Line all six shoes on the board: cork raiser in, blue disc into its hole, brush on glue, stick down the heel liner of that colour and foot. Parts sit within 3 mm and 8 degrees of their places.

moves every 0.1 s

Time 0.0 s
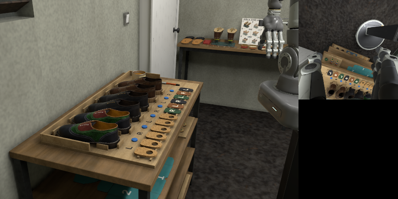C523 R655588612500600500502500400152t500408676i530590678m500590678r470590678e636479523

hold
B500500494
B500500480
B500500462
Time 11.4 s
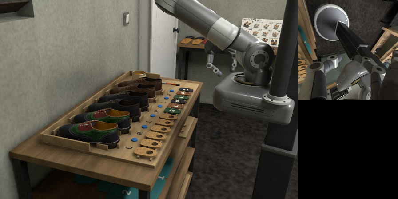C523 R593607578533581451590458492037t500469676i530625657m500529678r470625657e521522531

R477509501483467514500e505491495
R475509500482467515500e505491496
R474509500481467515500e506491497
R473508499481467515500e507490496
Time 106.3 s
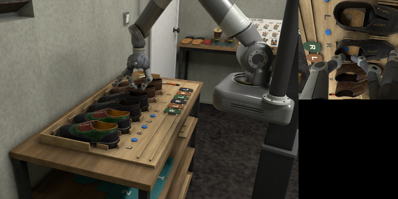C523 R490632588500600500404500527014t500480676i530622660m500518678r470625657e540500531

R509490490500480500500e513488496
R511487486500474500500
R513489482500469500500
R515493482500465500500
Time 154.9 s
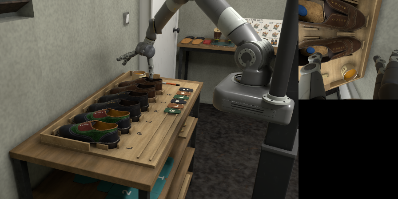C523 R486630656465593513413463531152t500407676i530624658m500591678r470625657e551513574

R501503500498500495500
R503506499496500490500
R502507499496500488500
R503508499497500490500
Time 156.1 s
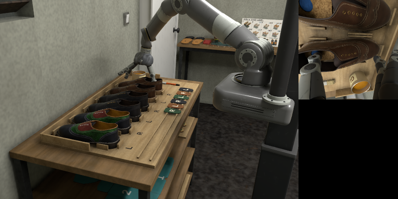C523 R490646656484599505407483533152t500407676i530624658m500591678r470625657e541527577

R499501501
hold
hold
hold
Rt500501501
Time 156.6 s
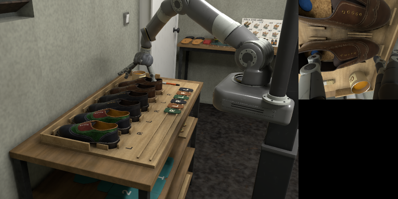C523 R490646656484599505407483533152t500407675i530624658m500591678r470625657e541527577

hold
hold
Rt500502501
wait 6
Rt500502500
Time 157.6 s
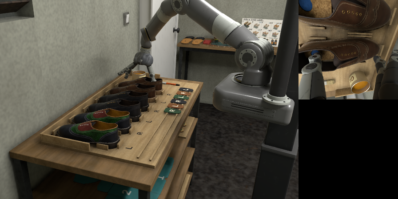C523 R490646656484599506407483533152t500407676i530624658m500591678r470625657e541527577

hold
hold
R499501500
hold
Rt500502501
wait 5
Rt500502502
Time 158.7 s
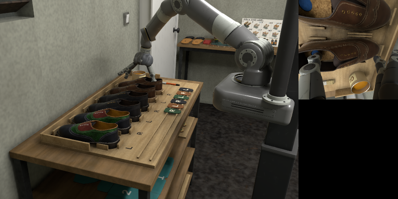C523 R490646656484599505407483533152t500407675i530624658m500591678r470625657e541527577

hold
R500499500
R499490500501500503500t500502501
R497479500502500506500
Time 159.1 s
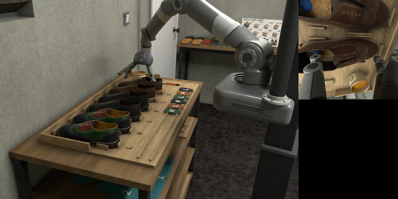C523 R489644656483598506407482533152t500408677i530624658m500591678r470625657e542526577

R495470500504500509500t500500499
R495470499504500512500t500499499
R495476499503500511500t500498499
R496483500503500508500t500498499
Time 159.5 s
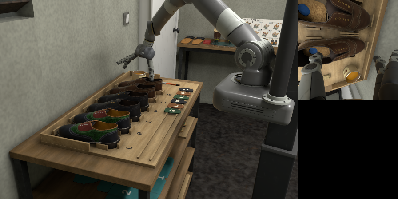C523 R487632656468594511411466531152t500408676i530624658m500591678r470625657e550515575

R497491500
hold
hold
hold
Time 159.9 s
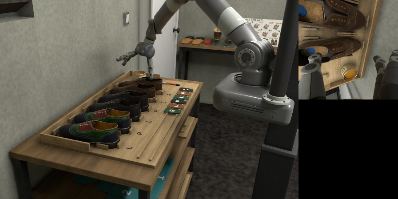C523 R486630656465593513412463531152t500407676i530624658m500591678r470625657e552513574

hold
hold
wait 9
R503492502500497500500t500508500m500492500
R508484504499494499500t500512500m500488500
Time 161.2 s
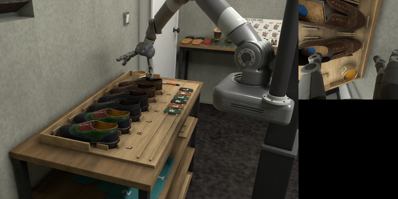C523 R486630656465593512412463530152t500407676i530624658m500590678r470625657e552512575

R518484508499487498500t500511500
R526490512499479497500t500509499m500490499
R533495517499474495500t500508499m500490499e515510522
R537498519500470494500t500507500m500489500e514515524
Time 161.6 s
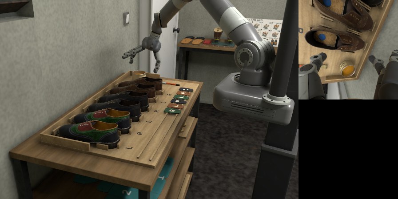C523 R497624661468595502405468503128t500422676i530624658m500573678r470625657e559513581

R539500519500468494500t500507500m500488500e515518525
R540500519500468494500t500507500m500488500
R539500519501469494500t500507500m500488500
R538501518503469495500t500508500m500488500
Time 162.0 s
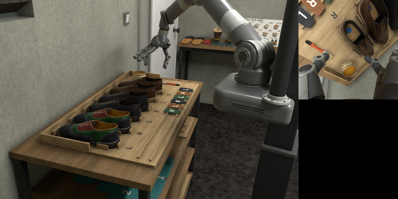C523 R515624669479597490413476457106t500430676i530624658m500559678r470625657e565520591

R538500517503468495500t500508500m500488500
R539500518504468495500t500509499m500488496
R539504518504469496500t500509500m500488491
R537510517505470496500t500510500m500487484
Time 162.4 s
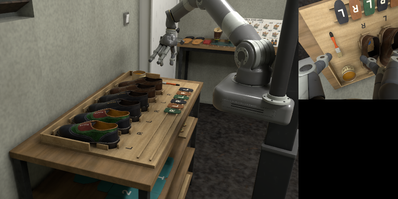C523 R532624676491599488442485420081t500439676i530624658m500544674r470625657e571525596

R531528513504475497500t500510500m500488486
R523545510503481498500t500510500m500489491
R513551506502489499500t500511494m500490497
R506547503502496499500t500512489m500494499
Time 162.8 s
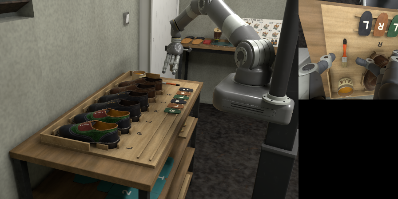C523 R543641681497600491468490406056t500450675i530624658m500529661r470625657e574532602

R502534500501499500500t500512485m500495500
R500521500501499500500t500513486
R500509500t500510491m500498500
Rt500507496
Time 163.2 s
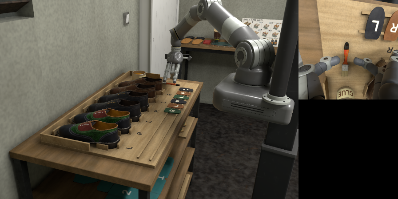C523 R543652681497600492470491405035t500467659i530624658m500525660r470625657e574538604

Rt500505499
Rt500505501
hold
R500500500
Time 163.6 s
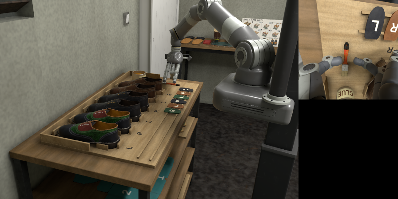C523 R543652681497600492470491405029t500472658i530624658m500524660r470625657e574537604

Rt500501500
hold
R500501500
R501510501500501500500
R501519502500502500500
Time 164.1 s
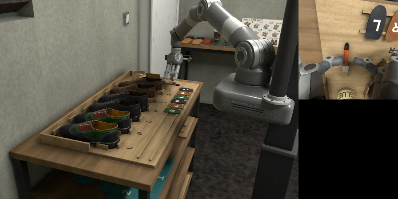C523 R544654681497600492469491405028t500473658i530624658m500524660r470625657e574539604

R500521502500502500500
R500517502
R500512500500501500500
R500508500e496505500
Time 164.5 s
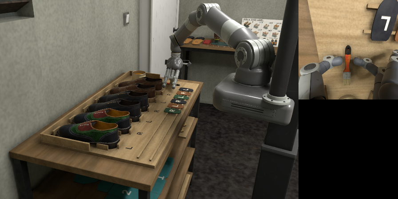C523 R544661682497600492467491406028t500473658i530624658m500524660r470625657e574544606

R500504500
hold
hold
Rt500503500m500495499
Rt500504500
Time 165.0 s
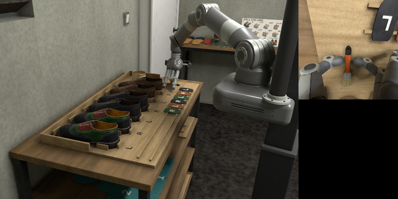C523 R544662682497600492467491406027t500474658i530624658m500524660r470625657e573544606

Rt500504500m500495500
Rt500504500m500495500
Rt500503500m500495500
Rt500503500m500495500
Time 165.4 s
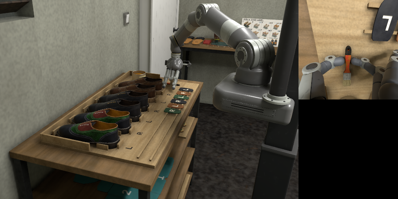C523 R544662682497600492467491406016t500478658i530624658m500517660r470625657e573544606

Rt500503500m500495500
Rt500500499m500499499
Rt500500499i500498502m500498498r500497503
Ri500496504r500495504
Rt500502500i500495505m500496499r500494505
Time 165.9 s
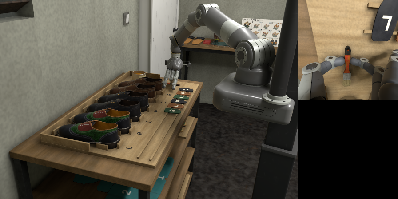C523 R544662682497600492467491406014t500478657i530622659m500516660r470622659e573545606

Ri500495504r500495504
Rr500494505
R500499500t500503499i500498502m500496498r500494504
R500491500i500499501m500495498r500494504
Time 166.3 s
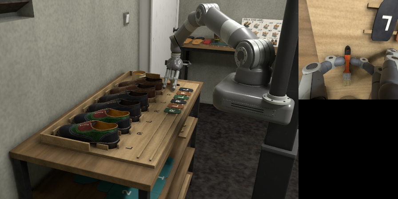C523 R544662682497600492467491406013t500479658i530615665m500515660r470615665e573544606

R499482500500501500500t500504499i500499501r500495503
R498477501500506500500t500504498i500498502m500495498r500493505
R495478501500512500500i500496503m500494498r500492505
R492478503499521499500t500504498i500495503r500492505
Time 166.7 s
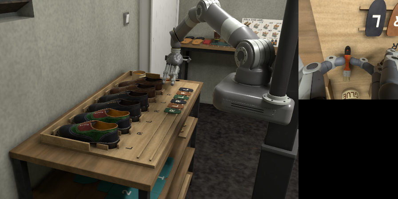C523 R542653682496600492458491410012t500480658i530613667m500514660r470607670e572539604

R489476504499530498500i500496502m500494497r500493504
R487475504499535498500i500498502r500494503
R485474504498538499500i500494504r500495503
R486473505498539499500i500492504r500496502
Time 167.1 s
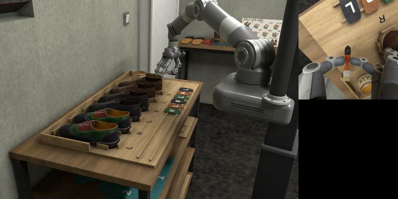C523 R538644684495600493424492436011t500479658i530609669m500514660r470600674e568537602

R486472505498539499500i500495503r500496502
R485472504498539499500i500497501r500498501
R485473504498539499500i500496502r500498501
R485473504498538500500
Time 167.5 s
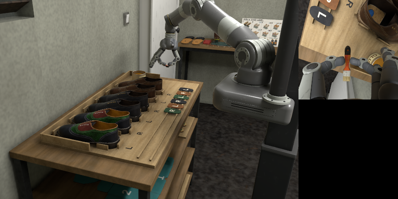C523 R530630686492599494400492499011t500479658i530601674m500514660r470597676e564536599

R486473504498538501500i500495502
R486473505498539501500
R486473504498539501500
R486474504498539501500i500498501
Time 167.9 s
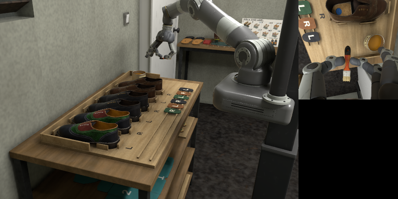C523 R524618688488599497417492555011t500479658i530596676m500514660r470596676e561535597

R485473504498539501500
R485473504499539502500
R485474505499538503500e491497493
R481479505496536509500
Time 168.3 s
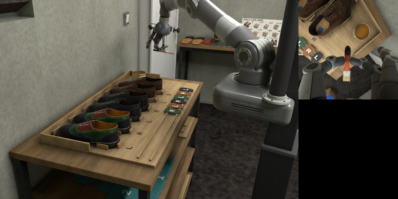C523 R517606690485599503462492592011t500479658i530595676m500514660r470596676e558533595

R478487507495532516500
R477499509494524525500
R474508509495516533500
R474515510498511537500
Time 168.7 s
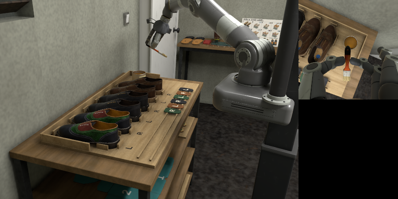C523 R506605694453588505502496600011t500479658i530595676m500514660r470596676e563531596

R473518510500508538500
R473520508501507538500
R473520508503507537500e528520520
R475518508504507534500e524529521
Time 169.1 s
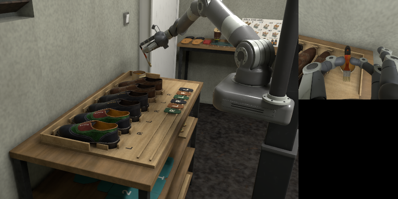C523 R493612698415551512514499599011t500479658i530595676m500514660r470596676e574535603

R479516506504506529500e520535520
R486511505504505521500e515530515
R491506503503503514500e507522508
R496502501502502507500e503511504
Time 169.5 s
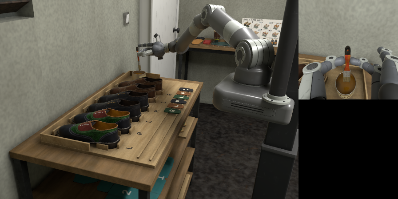C523 R486616701404521520521500598011t500479658i530595676m500514660r470596676e580547609

R498501499
hold
hold
hold
R500500500
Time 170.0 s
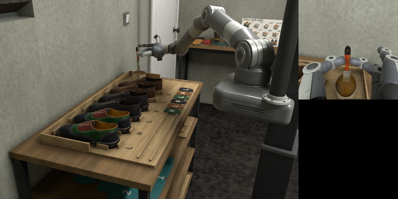C523 R485616701404519521522500598011t500479658i530595676m500514660r470596676e581547609

hold
R500505499
R499514499500499500500
R499518499
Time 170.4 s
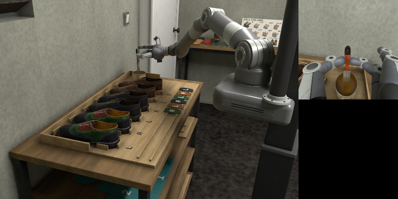C523 R485620700404519521521500598011t500479658i530595676m500514660r470596676e580550610

R499516499
R500511499
R500507500
R500505500500500499500
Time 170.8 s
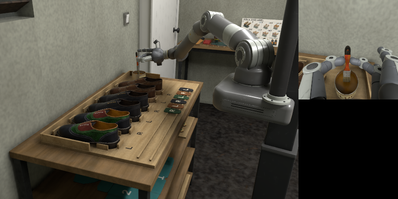C523 R485624700404519521521500598011t500479658i530595676m500514660r470596676e580554611

hold
hold
hold
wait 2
R500491499
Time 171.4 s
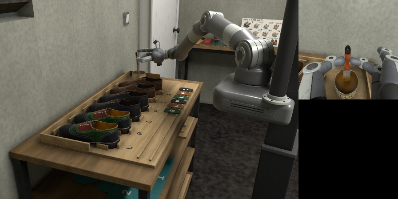C523 R485625700404520521521500598012t500479658i530595676m500514660r470596676e580554610

R501480497
R507474488500498500500
R513477475500495500500
R519480463500493500500
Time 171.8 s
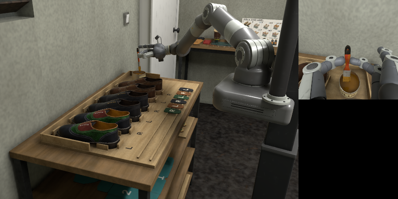C523 R488616694404520518518500598012t500479658i530595676m500514660r470596676e583543608

R523482453500491500500
R527485448500490500500
R528490446500489500500
R527496446499489501500
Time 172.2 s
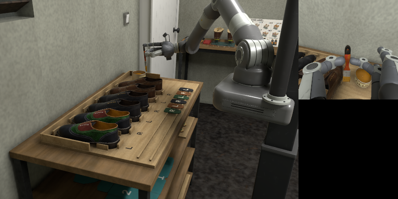C523 R499610673402520506506499600012t500479658i530595676m500514660r470596676e591526603

R526501447499489501500
R523503454500490500500
R519504462500491500500
R513503474499493500500
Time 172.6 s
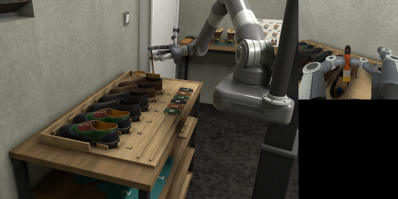C523 R509610652402520494494499600012t500479658i530595677m500514660r470596676e598519599

R508502484
R503501493500498500500
hold
hold
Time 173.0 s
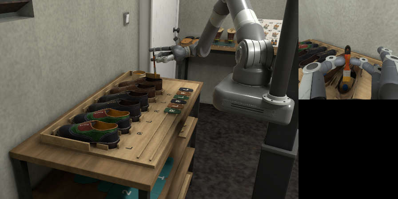C523 R511611648402520491490500600012t500479658i530595677m500514660r470596676e600518599

R500500500500499500500
hold
hold
R505510499
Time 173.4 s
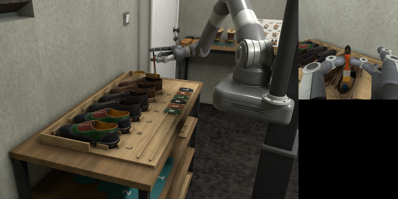C523 R511611648403520490490500599012t500479658i530595677m500514660r470596676e600519599

R510521499
R512528499
R510528500
R505522499
